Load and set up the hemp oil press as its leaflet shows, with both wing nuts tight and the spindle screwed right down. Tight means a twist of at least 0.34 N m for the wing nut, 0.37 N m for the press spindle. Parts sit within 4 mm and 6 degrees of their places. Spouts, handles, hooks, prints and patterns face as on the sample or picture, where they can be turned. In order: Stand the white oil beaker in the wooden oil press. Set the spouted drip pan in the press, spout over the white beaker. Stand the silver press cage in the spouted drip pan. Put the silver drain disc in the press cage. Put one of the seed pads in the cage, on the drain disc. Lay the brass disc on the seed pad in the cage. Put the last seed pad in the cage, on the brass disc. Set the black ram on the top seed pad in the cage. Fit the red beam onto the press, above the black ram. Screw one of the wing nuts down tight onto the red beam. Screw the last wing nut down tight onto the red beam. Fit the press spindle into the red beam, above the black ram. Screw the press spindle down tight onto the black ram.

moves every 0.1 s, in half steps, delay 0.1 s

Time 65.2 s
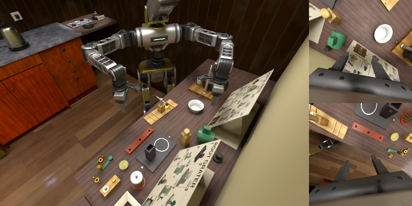C546 R454653393500600500490500400063e410603447 L573654399500600500535500594068e598606469

L502500501 B500500469
R504500499500498500500 B500500482
L504500501
hold
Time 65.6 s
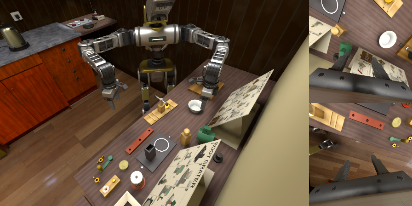C546 R443653397500600500483500402063e402603456 L561654394500600500543500590068e591606460

hold
R500500500
hold
hold
L523494514498490501500
